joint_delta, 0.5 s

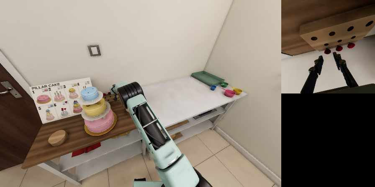R joints -33 62 -7 61 -23 3 31, 803 404 86, 75 32 -58, -39 92 0, 42. Torso joints 278. Base. Camera 7 135 649, 80 0 -60, 0 -100 0

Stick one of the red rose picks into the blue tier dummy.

R523579536372494545478500 B500500500
